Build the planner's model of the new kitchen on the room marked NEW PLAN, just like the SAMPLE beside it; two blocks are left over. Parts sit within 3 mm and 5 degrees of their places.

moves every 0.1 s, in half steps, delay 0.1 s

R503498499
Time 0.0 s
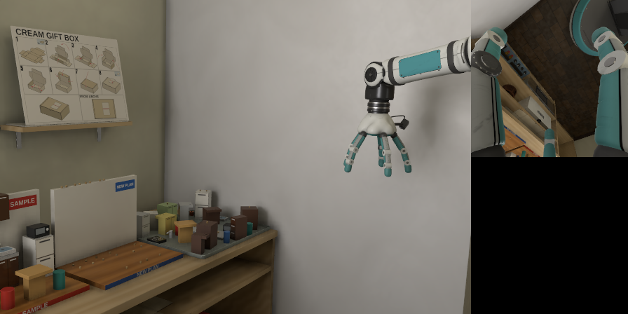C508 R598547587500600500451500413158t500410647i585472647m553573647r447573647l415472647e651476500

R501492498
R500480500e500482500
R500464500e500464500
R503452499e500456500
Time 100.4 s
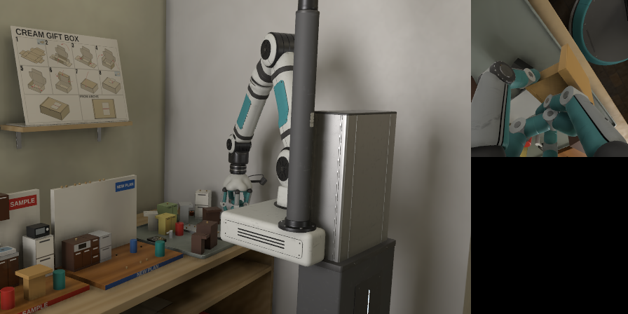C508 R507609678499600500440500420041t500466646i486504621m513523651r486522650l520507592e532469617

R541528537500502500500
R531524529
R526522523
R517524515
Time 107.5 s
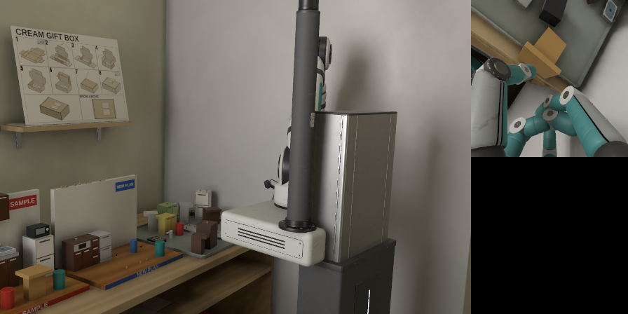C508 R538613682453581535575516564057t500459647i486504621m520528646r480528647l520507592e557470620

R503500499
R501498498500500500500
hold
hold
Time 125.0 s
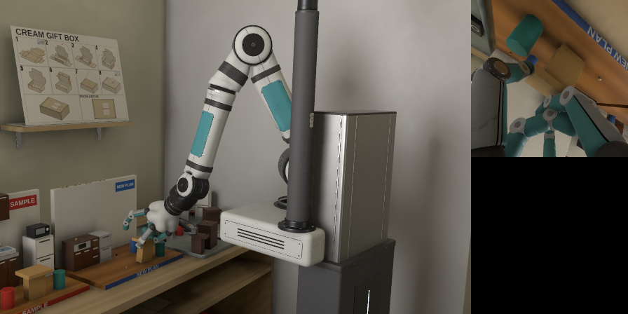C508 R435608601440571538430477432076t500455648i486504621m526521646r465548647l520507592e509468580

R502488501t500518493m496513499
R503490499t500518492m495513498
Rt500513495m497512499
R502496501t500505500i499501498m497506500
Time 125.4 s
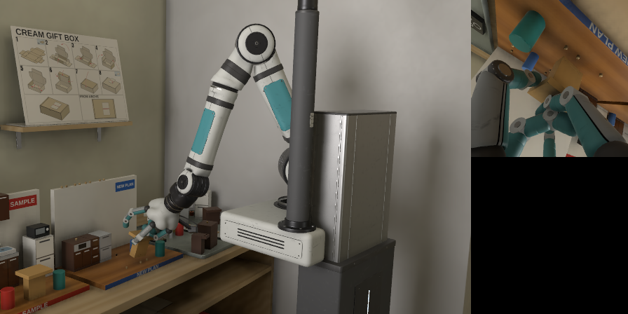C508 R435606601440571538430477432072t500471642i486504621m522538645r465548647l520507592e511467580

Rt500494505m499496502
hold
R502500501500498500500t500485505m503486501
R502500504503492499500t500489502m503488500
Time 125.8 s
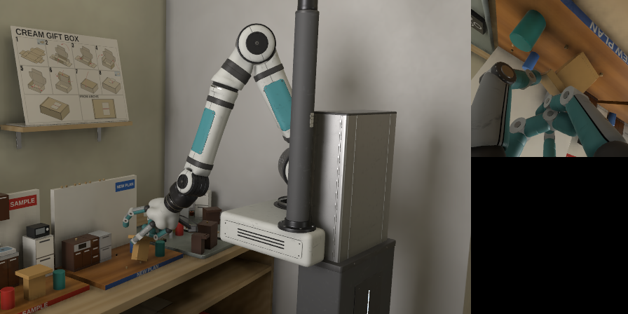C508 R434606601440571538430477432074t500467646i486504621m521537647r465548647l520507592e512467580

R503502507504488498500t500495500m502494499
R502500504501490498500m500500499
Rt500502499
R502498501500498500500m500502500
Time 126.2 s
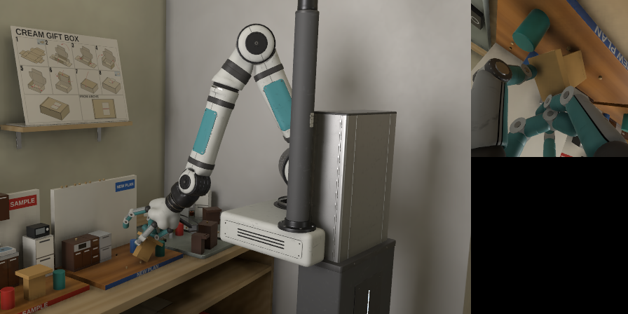C508 R434606602439571534435479427075t500460647i486504621m523530646r465548647l520507592e512467581

Rt500501500
hold
hold
Rm508512502
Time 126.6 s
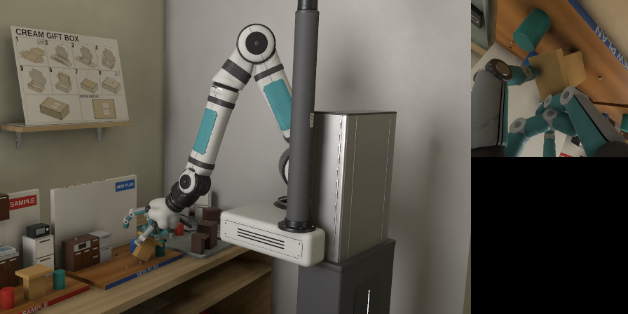C508 R434606602439571534435479427075t500461647i486504621m523531646r465548647l520507592e512467581

Rm509513502
Rm508512501
Rm507510499
Rm507510499
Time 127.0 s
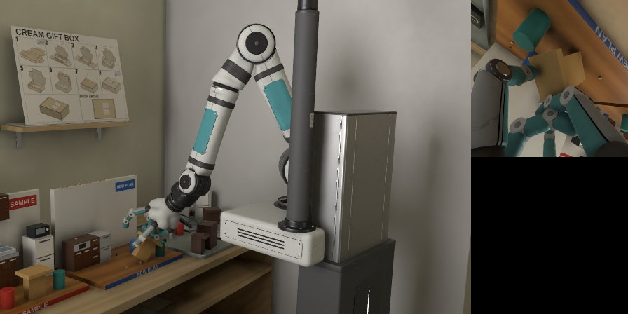C508 R434606602439571534435479427086t500461647i486504621m532544648r465548647l520507592e512467581

Rm506509499
Rm504506499
hold
hold
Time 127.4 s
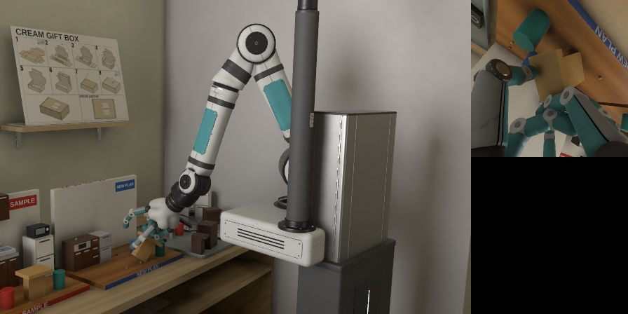C508 R434606602439571534435479427092t500461647i486504621m538552647r465548647l520507592e512467581

R500498500501500498500
R499498497504500498500
R498498496506500494500
R496498495508500491500
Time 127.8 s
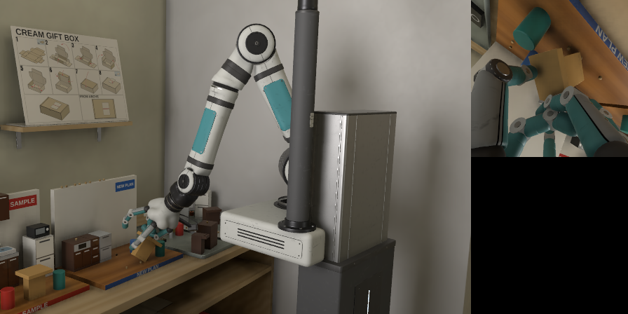C508 R434606602440572536435483426093t500461647i486504621m538553647r465548647l520507592e512467580

R494498494509500489500
R493500493511500490500
R493500493511500490500
R494500491511500490500
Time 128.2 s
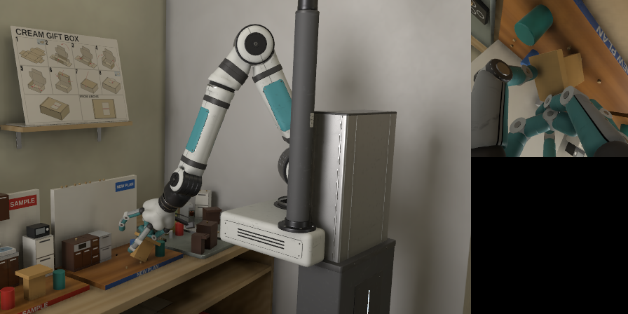C508 R432606600446573541434494425093t500461647i486504621m538553647r465548647l520507592e510468578

R495500492511500490500
R494500494509500489500
R496500495507500493500
R498498496505500496500
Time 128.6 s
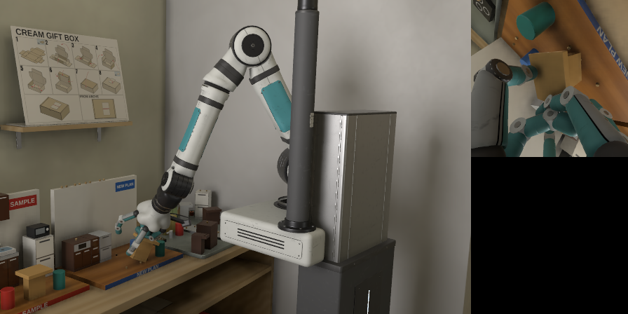C508 R431607599451574546434503425093t500461647i486504621m538553647r465548647l520507592e508469576

R501498498502500497500
hold
hold
R502484501
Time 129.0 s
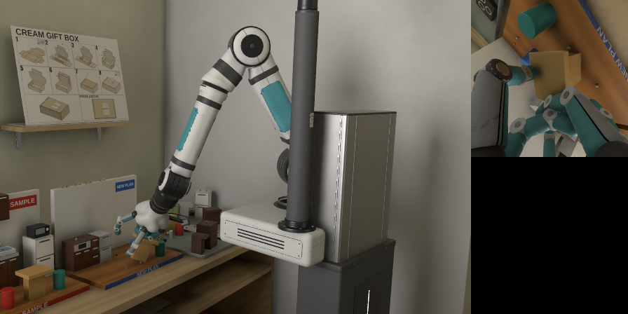C508 R431607598453574547434505425093t500461647i486504621m538553647r465548647l520507592e507469576

R502468501498502503500
R503466502488508509500
R507476504474516515500
R507482507463526522500
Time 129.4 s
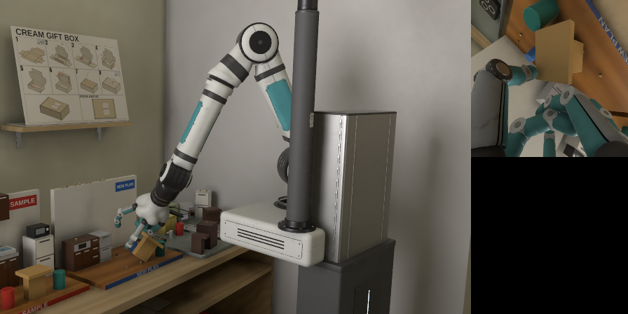C508 R431601599451575544431498428093t500461647i486504621m538553647r465548647l520507592e513467577

R507484507455534524500
R509486508449538522500
R511488509445540520500
R510490511443542516500
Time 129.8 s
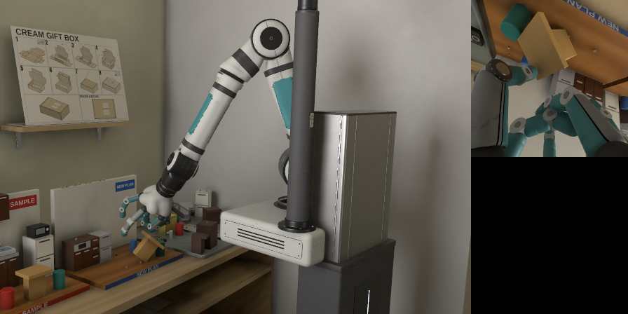C508 R432598600448580530418464455093t500461647i486504621m538553647r465548647l520507592e521464581

R510492511445544513500
R511492509448542508500
R509492508450540504500
R507492507456538503500
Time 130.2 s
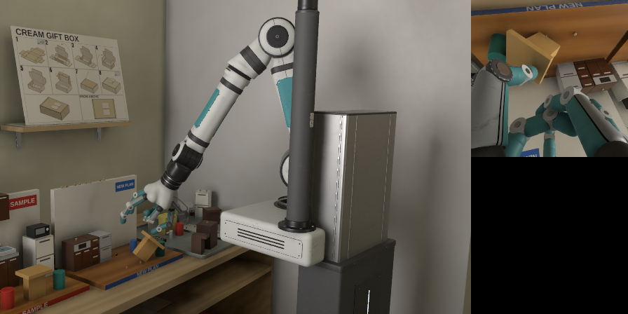C508 R434597601448584514415447501093t500461647i486504621m538553647r465548647l520507592e527462584

R507496507462534500500
R507496507465530495500
R509496508463534491500
R511496512454544488500
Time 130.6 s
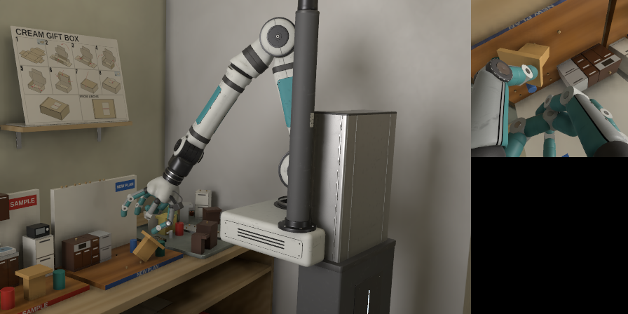C508 R435596602451587501420455541093t500461647i486504621m538553647r465548647l520507592e529462586

R513496513451548484500
R510498514453548480500
R510504511459544479500
R505508508468536480500
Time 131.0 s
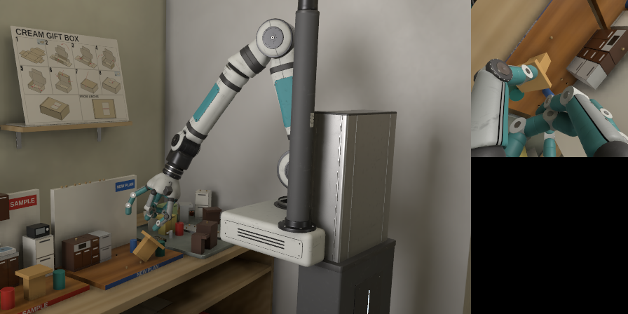C508 R438596604460591487435482574093t500461647i486504621m538553647r465548647l520507592e527463588

R502512504477524484500
R501520503489514488500
R502520501
R503510499
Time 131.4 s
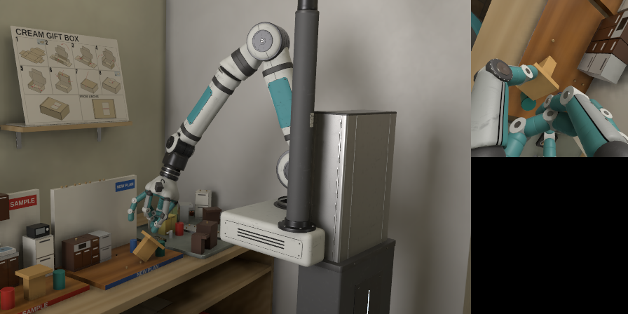C508 R438600605467592480447500585093t500461647i486504621m538553647r465548647l520507592e521465592

hold
hold
hold
R509494501496498507500
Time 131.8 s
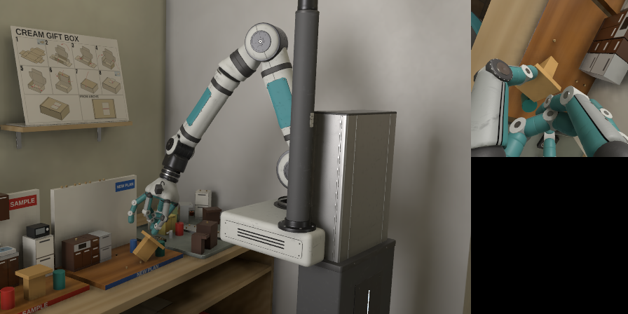C508 R438601605467592480447500585093t500461647i486504621m538553647r465548647l520507592e520465592

R517492503493496515500
R524494508492494521500
R525498509489492526500
R524506508488492528500
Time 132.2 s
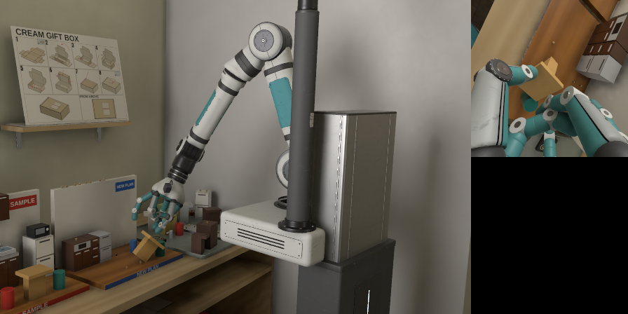C508 R441600605457587474444498583093t500461647i486504621m538553647r465548647l520507592e523464593

R518512509489492529500
R512516507492494524500
R508514510494496517500
hold
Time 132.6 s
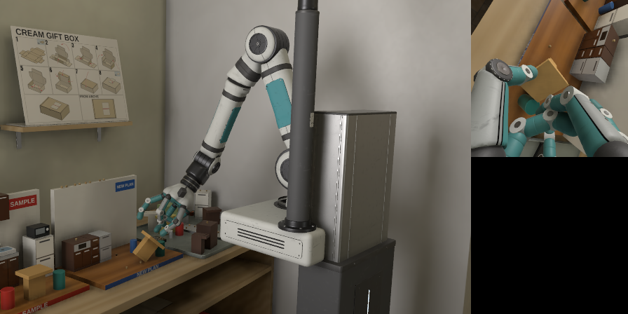C508 R444602607444575466441493581093t500461647i486504621m538553647r465548647l520507592e521466599

R503500502500500504500
hold
hold
Rt500490500m493490500r507490500
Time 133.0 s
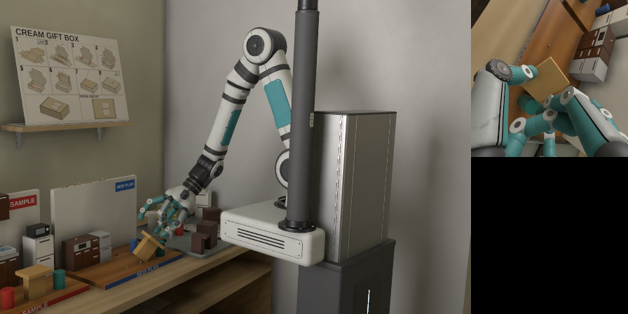C508 R444603607442573465441492580093t500461647i486504621m538553647r465548647l520507592e519467601

Rm491488500r508489500
Rm491488500r508490500
Rm493490500r506491500
Rm493490500
